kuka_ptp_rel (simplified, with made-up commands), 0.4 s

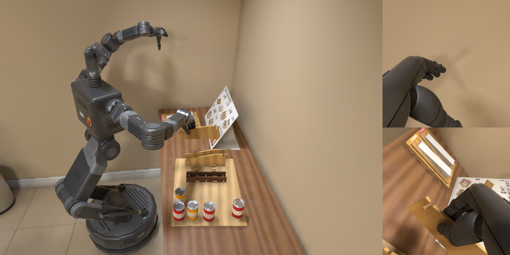R joints 46 103 -54 128 101 -34 -36, 358 -354 970, 26 -10 -96, 59 80 7, 0, tips 16 40 124, 19 55 126, 3 53 125, -12 51 121, -27 49 109. L joints 129 18 -83 83 54 -105 73, 547 109 1367, 45 21 -87, -79 -36 -50, 96, tips 15 12 123, 21 -106 124, 4 -106 125, -13 -107 122, -28 -104 102. Torso joints 294. Base. Camera -477 -1281 1843, 56 61 -56, 74 -68 1

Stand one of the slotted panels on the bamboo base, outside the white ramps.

R: PTP_REL {A1 2.01, A2 -24.11, A3 6.69, A4 0.55, A5 -23.93, A6 -18.51, A7 20.80}
R: SET_thumb({thumb_x -2.1, thumb_y 0.8, thumb_z 0.9})
R: SET_index({index_x -0.3, index_y -1.1, index_z -0.7})
R: SET_little({little_x -0.1, little_y -1.5, little_z 0.2})
